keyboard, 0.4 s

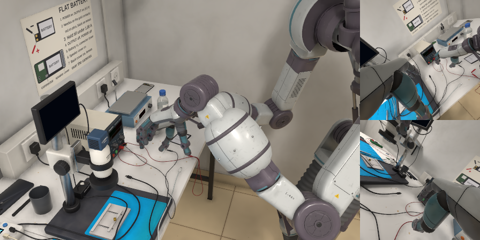R -110 802 1085, -38 92 -5, -90 -39 -20, 61, tips 21 17 153, 30 99 155, 6 99 155. L -40 638 872, 0 100 0, 88 0 -47, 119, tips 21 14 152, 30 -130 154, 6 -130 154. Base. Camera 872, 0 53 85, 100 0 0

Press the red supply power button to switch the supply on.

R> a10 r2 s14 k1 e12 j2 x1
